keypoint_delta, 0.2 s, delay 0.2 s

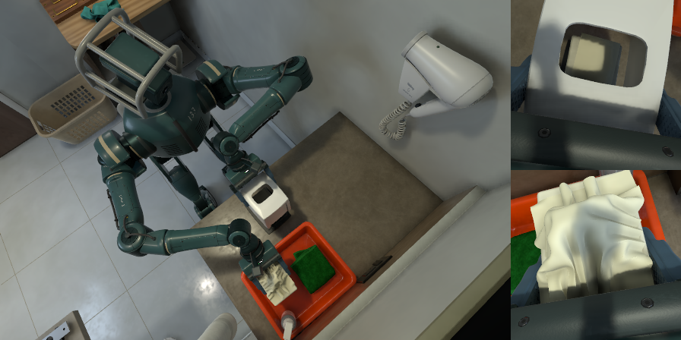R -36 896 -8, 42 69 -59, -81 0 -59, 80. L -78 850 262, 38 81 -45, -77 1 -63, 105. Base. Camera 1047, -10 92 37, 99 11 0

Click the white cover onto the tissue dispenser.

R500500500497500498504500503 L500558501510499509488500490 B500500500
